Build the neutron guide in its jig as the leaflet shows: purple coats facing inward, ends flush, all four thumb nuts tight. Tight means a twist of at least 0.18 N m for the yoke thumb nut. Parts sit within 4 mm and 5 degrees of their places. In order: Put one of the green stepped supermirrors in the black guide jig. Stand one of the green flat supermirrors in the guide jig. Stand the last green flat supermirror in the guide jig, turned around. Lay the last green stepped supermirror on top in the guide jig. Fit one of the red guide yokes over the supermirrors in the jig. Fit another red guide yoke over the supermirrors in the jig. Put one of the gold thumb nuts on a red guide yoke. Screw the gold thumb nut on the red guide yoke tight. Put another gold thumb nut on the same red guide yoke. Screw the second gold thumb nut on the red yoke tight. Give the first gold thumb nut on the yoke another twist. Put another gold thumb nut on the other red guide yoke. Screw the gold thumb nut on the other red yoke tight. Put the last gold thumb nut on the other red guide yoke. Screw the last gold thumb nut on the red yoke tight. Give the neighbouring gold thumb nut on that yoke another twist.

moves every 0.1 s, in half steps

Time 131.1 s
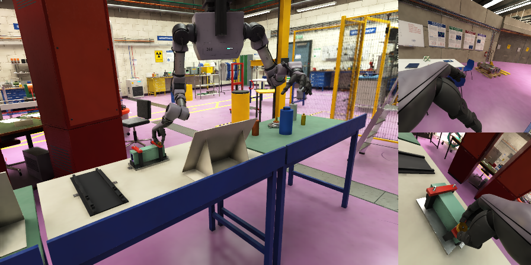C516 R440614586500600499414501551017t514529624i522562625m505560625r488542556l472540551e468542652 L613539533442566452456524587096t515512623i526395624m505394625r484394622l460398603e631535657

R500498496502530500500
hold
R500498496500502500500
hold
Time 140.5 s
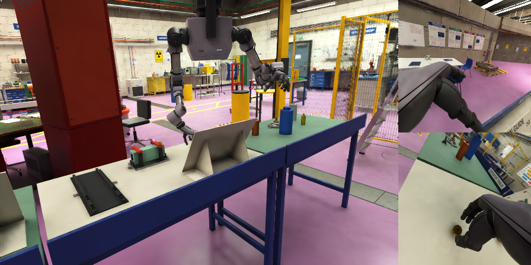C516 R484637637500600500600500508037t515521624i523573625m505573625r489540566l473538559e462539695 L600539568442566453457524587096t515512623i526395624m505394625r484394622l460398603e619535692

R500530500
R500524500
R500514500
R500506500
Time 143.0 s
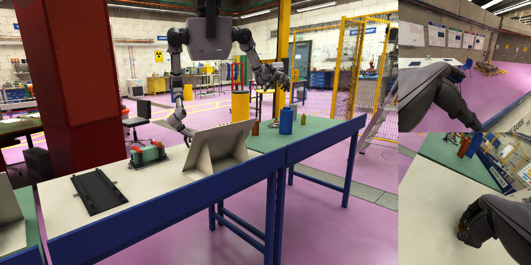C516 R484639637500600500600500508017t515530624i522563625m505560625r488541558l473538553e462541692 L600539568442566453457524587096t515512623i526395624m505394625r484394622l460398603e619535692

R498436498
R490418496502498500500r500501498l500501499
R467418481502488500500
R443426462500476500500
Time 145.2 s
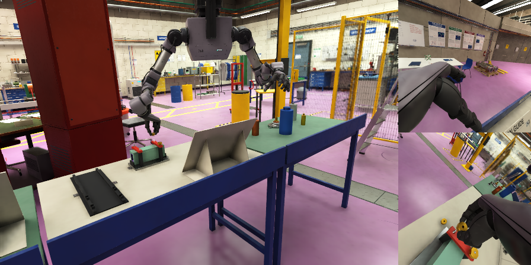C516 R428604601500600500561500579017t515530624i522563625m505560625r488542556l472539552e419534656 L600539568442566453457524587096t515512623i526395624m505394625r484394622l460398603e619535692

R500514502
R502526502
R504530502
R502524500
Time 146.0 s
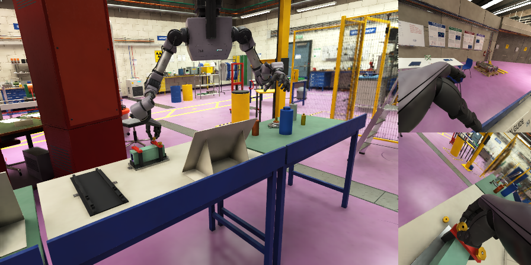C516 R428611602500600500561500579017t515530624i522563625m505560625r488542556l472539552e424537655 L600539568442566453457524587096t515512623i526395624m505394625r484394622l460398603e619535692

hold
R498506500
R500512500
R500514500
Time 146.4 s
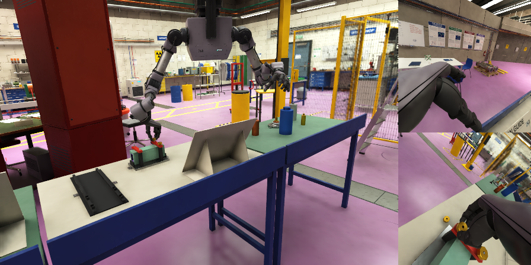C516 R428613602500600500561500579017t515530624i522563625m505560625r488542556l472539552e425537654 L600539568442566453457524587096t515512623i526395624m505394625r484394622l460398603e619535692

R500512500
hold
hold
hold
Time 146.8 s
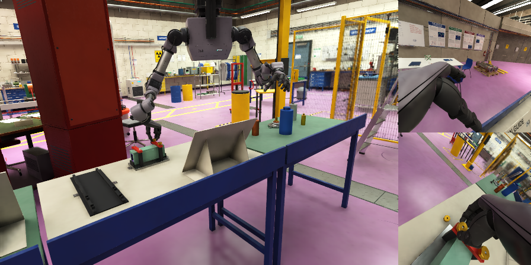C516 R428614602500600500561500579017t515530624i522563625m505560625r488542556l472539552e426538654 L600539568442566453457524587096t515512623i526395624m505394625r484394622l460398603e619535692

R500502500500522500500
R500502500500550500500
R498502502500580500500
R498502502500602500500
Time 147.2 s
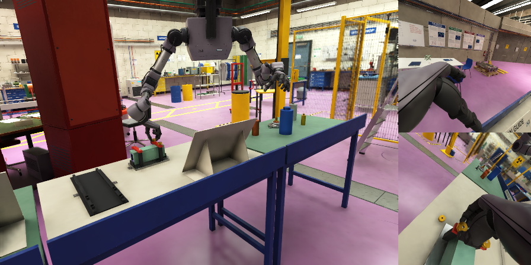C516 R428614602500600500587500549017t514530623i522563625m505560625r488542556l472539552e419534657 L600539568442566453457524587096t515512623i526395624m505394625r484394622l460398603e619535692

R498502502500614500500
R500502502500616500500t507533486r500501500l500501499
R500502502498616500500
R500502502498618500500
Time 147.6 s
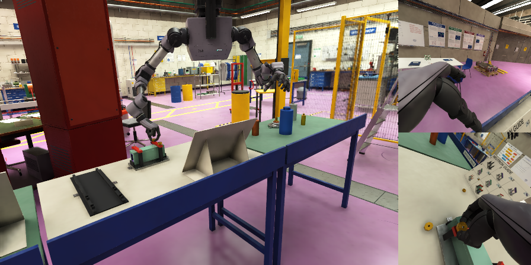C516 R428614602499600501595501470017t515530624i522563625m505560625r488543556l472540551e406521670 L600539568442566453457524587096t515512623i526395624m505394625r484394622l460398603e619535692

R500502504498610500500
R500502504498604500500
R500502504498598500500
R500502504498592500500i498481493m500485493
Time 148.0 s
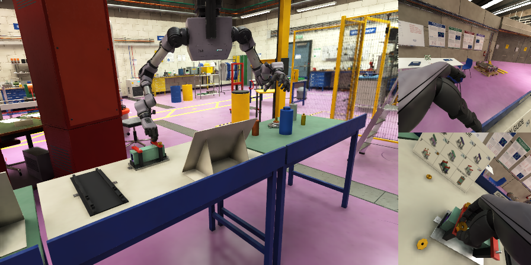C516 R428614602500600501552501415017t516530624i522563625m505559625r488543556l472540551e408518686 L600539568442566453457524587096t515512623i526395624m505394625r484394622l460398603e619535692

R502502502498586500500
R502502502498586502500
R502502502500588502500
R504502502500594502500
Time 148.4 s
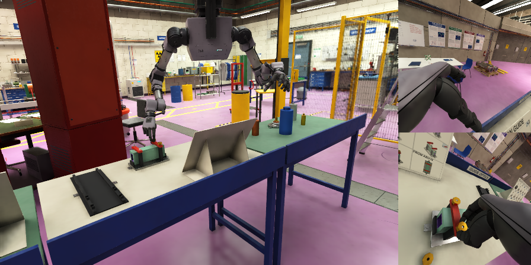C516 R428614602501600501494501400017t516530624i522563625m505559625r488543556l472540551e425526696 L600539568442566453457524587096t515512623i526395624m505394625r484394622l460398603e619535692

R504502502500604502500
R504502500498612502500
R502502500498618502500
R502500500500620502500
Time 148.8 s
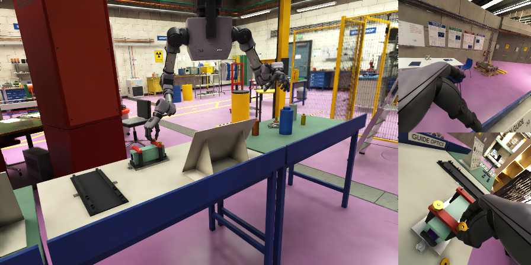C516 R428614602501600500426500433017t516530624i522563625m505559625r488543556l472540551e444535696 L600539568442566452457524587096t515512623i526395624m505394625r484394622l460398603e619535692

R502500500500616502500
R502502498500618502500
R502500498502618500500
R502500498502618500500
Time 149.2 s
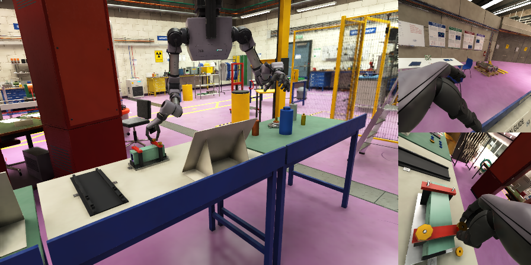C516 R428614602501600500400501509017t516530624i522563625m505559625r488543556l472540551e457544682 L600539568442566452456524587096t515512623i526395624m505394625r484394622l460398603e619535692

R502500498502618500500
R500500498502612500500
R500500498502594500500
R500500498502570500500t502521493i499488496m500491496
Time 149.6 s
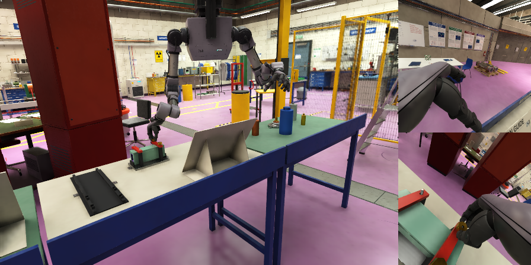C516 R428614602500600499431500572017t516530624i522563625m505559625r488543556l472540551e456547664 L600539568442566452457524587096t515512623i526395624m505394625r484394622l460398603e619535692

R500500498502542500500t500504499i500498499m500498499
R498500498502520500500t500499500i500501500m500501500
R500500498502502500500
R500500498500484500500t501500500i500501500
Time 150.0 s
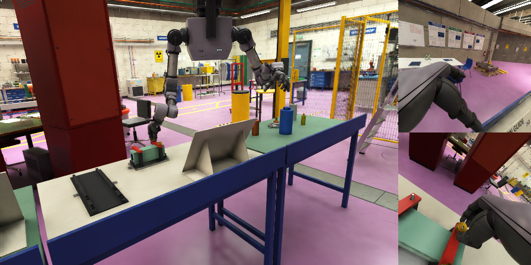C516 R428614602500600501439499580021t515527624i522565625m505561625r488543556l472540551e454547660 L600539568442566453457524587096t515512623i526395624m505394625r484394622l460398603e619535692

R500500498500460500500t501500500i500501500m500501500
R500500500500436500500t501497500i500504500m500503500
R500502500500410500500t500493500i501508500m500510500r500498504l500498503
R500502500498394500500t500495500i501506500m500511499r500497506l500499504
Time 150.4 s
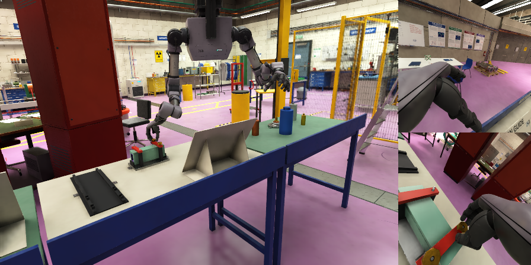C516 R428614602500600501408500540032t516523624i523571625m505568625r488541558l472539552e458547668 L600539568442566453457524587096t515512623i526395624m505394625r484394622l460398603e619535692

R500500502498386500500t500498500i500502500m500507499r500497507l500499504
R500500502498384500500t500501500i500499500m500501500r500499506l500499505
R498500500500382500500
R498500500498386498500r500501502l500499504
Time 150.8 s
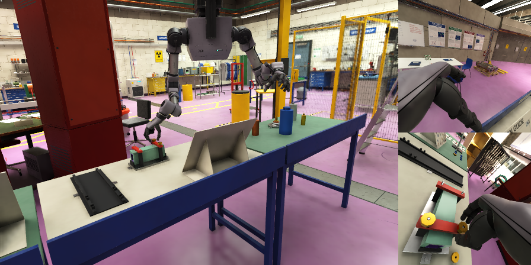C516 R428614602499600502408500461034t516523624i523571625m505572625r489540565l473538558e454542687 L600539568442566453457524587096t515512623i526395624m505394625r484394622l460398603e619535692

R500500500498384498500m500499500
R500500504498382498500r500500501
R500498502498384498500
R500498500498388496500
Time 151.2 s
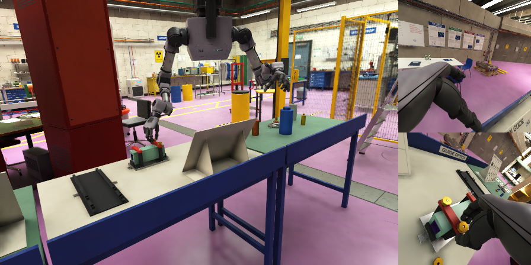C516 R428614602499600501467501406033t516523624i523571625m505571625r489540566l473538560e438532698 L600539568442566453457524587096t515512623i526395624m505394625r484394622l460398603e619535692

R500498500498400496500
R498498500498408498500
R498500500500412498500
R498500500502412498500
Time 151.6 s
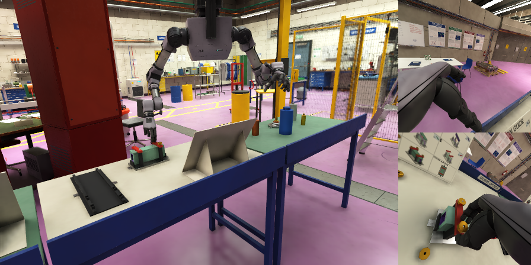C516 R428614602499600500531501405033t516523624i523571625m505571625r489540566l473538560e420524694 L600539568442566453457524587096t515512623i526395624m505394625r484394622l460398603e619535692

R500500498502414496500
R500498500502408496500
R502496498502404496500
R502496498502398496500
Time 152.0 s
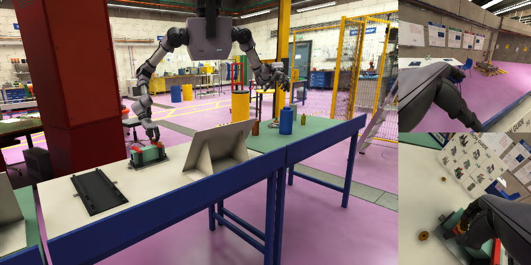C516 R428614602498600500583501444033t516523624i523571625m505571625r489540566l473538560e405518681 L600539568442566453457524587096t515512623i526395624m505394625r484394622l460398603e619535692

R502496498502390496500
R502498500502386496500
R502498500504384498500
R502498500504384498500
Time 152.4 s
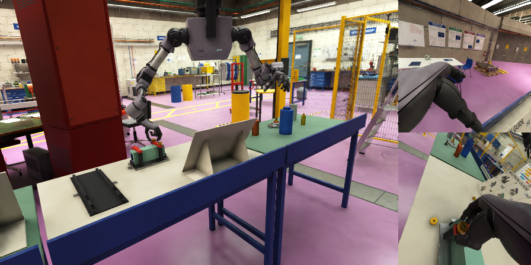C516 R428614602499600499598501520033t516523624i523571625m505571625r489540566l473538560e409525666 L600539568442566452456524587096t515512623i526395624m505394625r484394622l460398603e619535692

R502498500504384500500
R502498500504396500500
R502498500504412500500t499499500
R500498500504436500500t499503500i500496500m500497500
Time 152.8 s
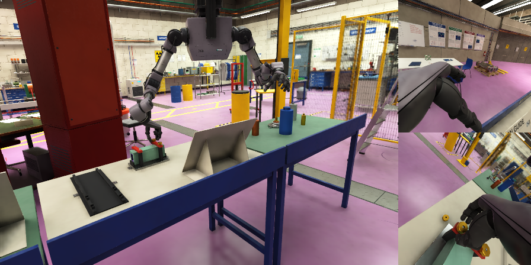C516 R428614602501600499563500578033t515523624i523571625m505571625r489540566l473538560e423537655 L600539568442566452456524587096t515512623i526395624m505394625r484394622l460398603e619535692

R500498502504454502500t500504500i500495500m500495500
R500498502502472502500i500495500
R500500502502482502500t500504500i500495500m500495500
R500500500i500495500m500495500
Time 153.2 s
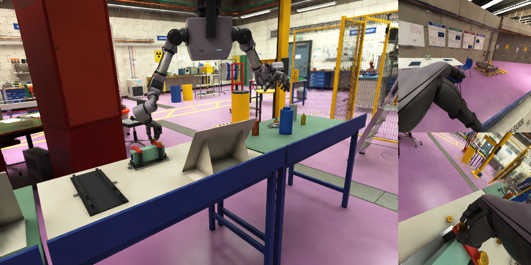C516 R428614602500600500547500588023t515527624i522564625m505565625r489540566l473538560e430540653 L600539568442566453457524587096t515512623i526395624m505394625r484394622l460398603e619535692

Rt500498500i500495500m500495500
R500500500500500500500t500498500i500499500m500495500
Rt501509498i500496499m500497499r500500499l500500499
Rt502524493i499489496m500491495r500500497l500500497
R500500500500514500500t503534487i499484493m500486492
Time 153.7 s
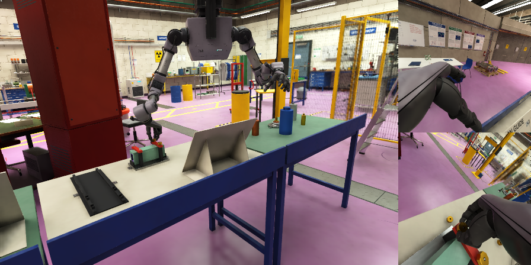C516 R428614602500600500547500588018t515529624i522562625m505562625r489540564l473538558e430540652 L600539568442566453457524587096t515512623i526395624m505394625r484394622l460398603e619535692

R500500500500536500500t502528490i499485494m500487493r500500497l500500497
R502500500500566500500t503529490i499485495m500486494r500500497l500500498
R502500500500590500500t504529489r500500497l500500498
R502498500500606500500t504530488m500485493r500500497l500500498
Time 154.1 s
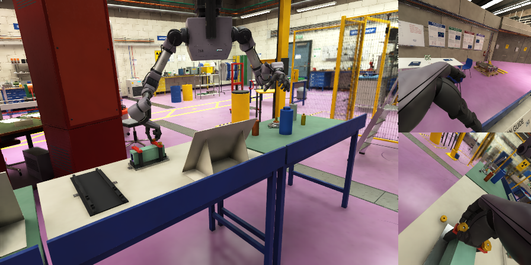C516 R428614602499600501584500554017t514529624i522561625m505562625r489540560l473538555e420535657 L600539568442566453457524587096t515512623i526395624m505394625r484394622l460398603e619535692

R502500500500610498500t504531487i499484493m500484492r500501497l500501498
R502500498498610498500t505534485i499482492m500483491r500501497l500501498
R502500498498612500500i499482493m500483492l500501498
R500500498498612500500r500501498l500501498
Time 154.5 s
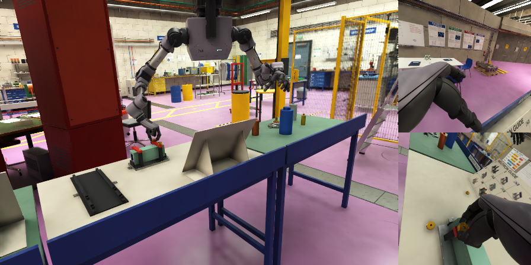C516 R428614602499600502598501479017t514529624i522561625m505562625r488541557l473539552e407523669 L600539568442566453457524587096t515512623i526395624m505394625r484394622l460398603e619535692

R500500498498608500500
R500500500498606500500
R500500500498600502500r500502499l500501499
R500500500498594502500
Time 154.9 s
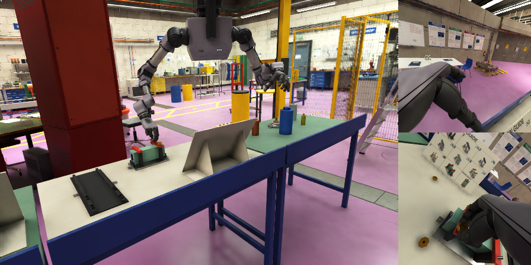C516 R429614602500600502559501420017t515530624i522561625m505562625r488543556l472540551e407518684 L601539568442566453457524587096t515512623i526395624m505394625r484394622l460398603e619535692

R500500498498590502500
R500500500498590502500
R500500500498590504500
R498500500498590504500
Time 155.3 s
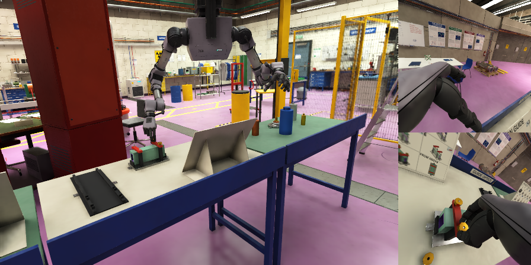C516 R429614602501600501500501400017t515530624i522561625m505562625r488543555l472540551e423525696 L600539568442566453457524587096t515512623i526395624m505394625r484394622l460398603e619535692

R498500500500594504500
R498500500500600504500
R498500500500608504500
R498500500502610504500
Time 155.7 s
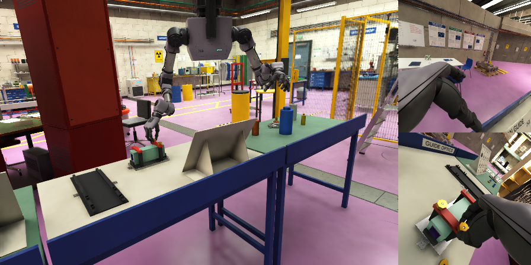C516 R428614601501600500434501425017t515530624i522561625m505562625r488543555l472540551e441534697 L600539568442566452457524587096t515512623i526395624m505394625r484394622l460398603e619535692

R498500500502610502500
R498500502502610502500
R498498502502610502500
R498500502504612502500
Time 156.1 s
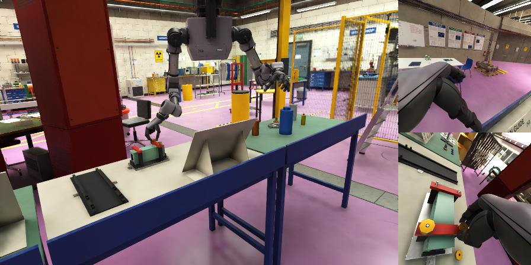C516 R428614601501600499400501493017t515530624i522561625m505562625r488543555l472540551e455543685 L600539568442566452456524587096t515512623i526395624m505394625r484394622l460398603e619535692

R500500502504610502500
R500498502504610502500
R500498504504604500500
R500498502504590500500
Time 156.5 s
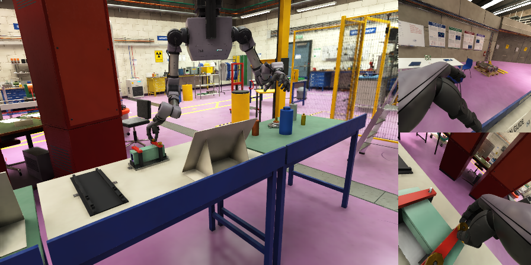C516 R428614602500600499422501562017t515530624i522561625m505562625r488543555l472540551e457547667 L600539568442566452457524587096t515512623i526395624m505394625r484394622l460398603e619535692

R502498502504570500500t503521493i499489496m500489495
R502498502504544500500t500504499i500498499m500498499
R502498502502518498500t500499500i500501500m500501500
R502498502500500498500
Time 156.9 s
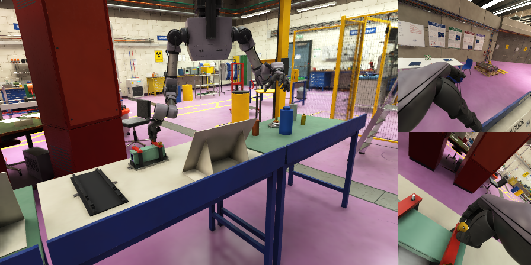C516 R428614602500600500441500581021t515527624i522563625m505564625r488543555l472540551e454547659 L600539568442566453457524587096t515512623i526395624m505394625r484394622l460398603e619535692

R502500502500482500500t500500499
R502500500500460500500i500501500m500501500
R502500500500436500500t500497500i500504500m500504500
R500500500500410500500t500494500i501508499m500508499r500498504l500498503
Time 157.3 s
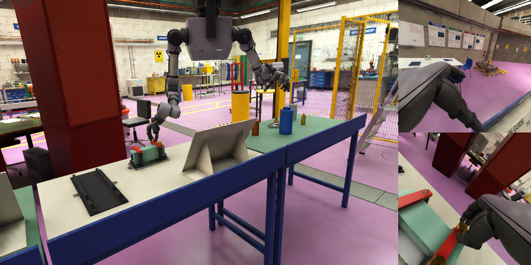C516 R428614602500600500418500557026t515525624i522566625m505566625r488543555l472540551e456547664 L600539568442566453457524587096t515512623i526395624m505394625r484394622l460398603e619535692

R500500500500392500500m500506500r500497506l500499504
R500500500500384500500t500498500i500504500r500498507l500499504
R500500500498382500500r500499506l500499505
R500500500498382500500r500499504l500499504
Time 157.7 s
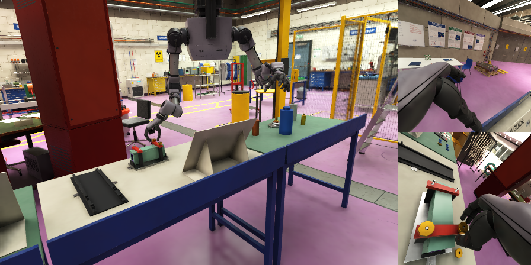C516 R428614602501600501402501481035t515522624i523571625m505571625r489540564l473538557e456544682 L600539568442566453457524587096t515512623i526395624m505394625r484394622l460398603e619535692

R500498500498382500500r500500503l500499504
R502498502498382500500
R502498502498382498500r500500501
R500498502498382498500
